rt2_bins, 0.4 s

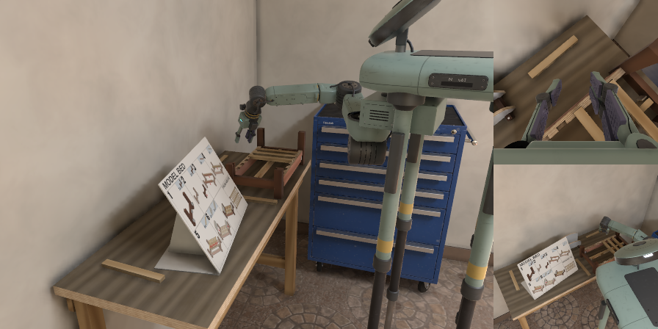R 830 -181 149, 47 -24 -85, -46 -89 0, 48. Base. Camera -106 1187 660, 52 -77 -36, -83 -55 -2

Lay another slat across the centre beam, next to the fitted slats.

0 168 136 108 129 129 72 153 128 128 128
